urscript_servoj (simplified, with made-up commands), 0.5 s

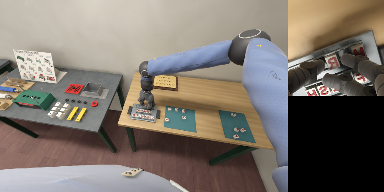R joints 91 -1 -116 95 -65 -1 -70, 628 187 37, -1 -2 -100, -24 -97 2, 11, tips 0 -30 177, 15 17 178, -15 -11 160. Torso joints 867. Base. Camera 131 25 798, 60 22 -77, 34 -94 0
servoj([1.5881, -0.0195, -2.0254, 1.6608, -1.1337, -0.0171, -1.2242])
rq_move(236)
set_thumb([0.000, -0.030, 0.177])
set_index([0.015, 0.017, 0.178])
set_middle([-0.015, -0.011, 0.160])
set_torso([0.867])
set_base([0.000, 0.000, 0.0000])

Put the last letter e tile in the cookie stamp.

servoj([1.6188, -0.0050, -2.0041, 1.6923, -1.1596, 0.0010, -1.2009])
rq_move(234)
set_thumb([0.000, -0.031, 0.177])
set_index([0.015, 0.019, 0.179])
set_base([0.000, 0.000, 0.0001])
